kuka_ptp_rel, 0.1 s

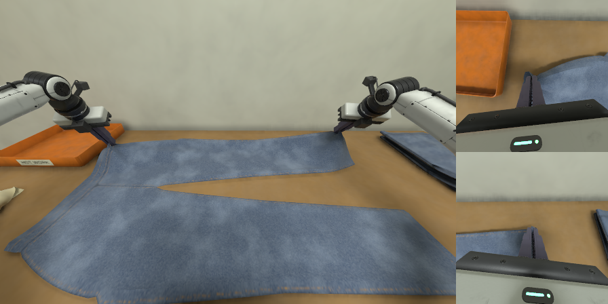R joints 85 46 -66 57 61 -66 21, 737 -465 909, 65 -13 -74, -20 -98 0, 4. L joints 98 50 -89 57 81 -73 21, 676 468 887, 45 9 -89, 21 -98 0, 3. Torso joints 214. Base. Head 0 35. Camera 158 0 1200, 82 0 -57, 0 -100 0

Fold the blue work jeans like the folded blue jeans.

R: PTP_REL {A1 0.73, A2 1.16, A3 0.42, A4 2.25, A5 0.11, A6 -1.82, A7 0.65}
R: GRIP(0.0)
L: PTP_REL {A1 0.76, A2 0.79, A3 0.27, A4 1.47, A5 -0.14, A6 -1.09, A7 0.55}
L: GRIP(2.7)
